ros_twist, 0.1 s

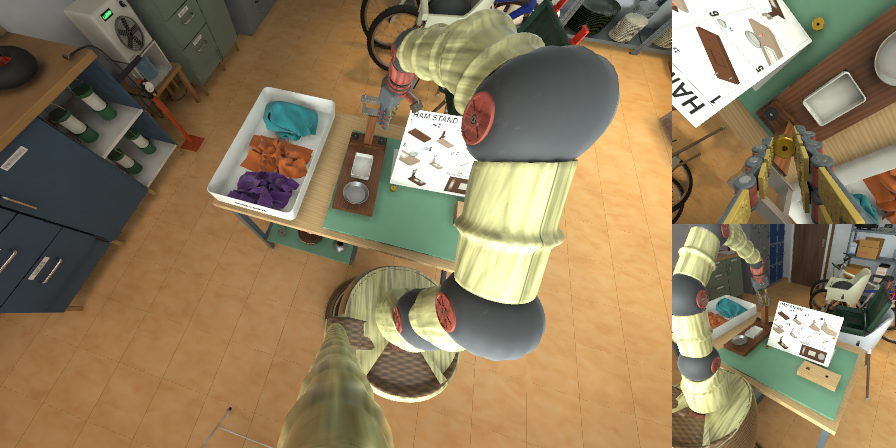R 673 80 1072, 27 -1 -96, -70 69 -20, 23. Base. Camera 33 197 1676, 36 3 -93, 9 -100 0

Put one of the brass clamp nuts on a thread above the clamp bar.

twist: {linear: {x: 0.139, y: 0.143, z: 0.103}, angular: {x: -0.29, y: 0.26, z: 1.11}}
gripper: {position: 0.000}
cmd_vel: {linear: {x: 0.000, y: 0.000}, angular: {z: 0.00}}
